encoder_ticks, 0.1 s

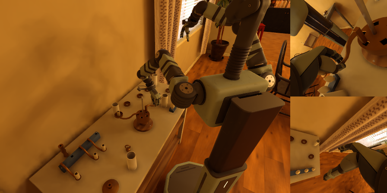R joints 148 -7 56 54 73 -38 -30, 554 -12 1331, 0 0 -100, 100 0 0, 81, tips 13 -11 103, 20 89 104, 5 90 105, -9 34 55. L joints 109 -3 -30 82 -67 -53 -125, 407 239 910, -1 -3 -100, 90 43 -2, 7, tips 13 -30 104, 19 -49 105, 6 -49 105, -8 -36 47. Torso joints 793. Base. Camera -432 515 1642, 78 -18 -60, -25 -97 -2
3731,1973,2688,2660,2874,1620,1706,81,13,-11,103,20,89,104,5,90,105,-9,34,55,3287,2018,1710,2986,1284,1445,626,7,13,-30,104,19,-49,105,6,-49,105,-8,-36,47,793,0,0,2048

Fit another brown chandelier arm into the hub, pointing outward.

3731,1974,2689,2662,2874,1621,1707,81,13,-10,103,20,89,104,6,90,105,-9,34,56,3274,2025,1712,2977,1282,1447,617,0,14,-44,99,18,-41,102,5,-42,102,-8,-36,47,793,0,0,2048
